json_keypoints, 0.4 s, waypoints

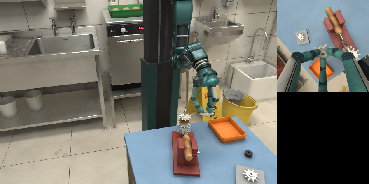R 464 -107 1069, 38 -11 -92, -93 -6 -37, 20, tips 0 -17 152, 16 9 153, -17 10 153. Base. Camera 1061 -639 1591, -80 33 -50, 39 92 -2
{"arm": {"points": [419.3, -93.4, 1179.9, 482.8, -105.5, 1076.8, 445.8, -107.8, 1062.0], "thumb": [0.0, -16.5, 152.4], "index": [16.2, 9.4, 153.3], "middle": [-16.9, 9.7, 153.2]}, "base": [0.0, 0.0, 0.000]}

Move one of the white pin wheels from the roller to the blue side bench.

{"arm": {"points": [522.2, -74.1, 1072.0, 542.4, -75.1, 953.1, 517.5, -77.2, 951.5], "thumb": [0.0, -8.0, 148.5], "index": [4.3, 2.4, 147.3], "middle": [-4.8, 2.7, 146.9]}}
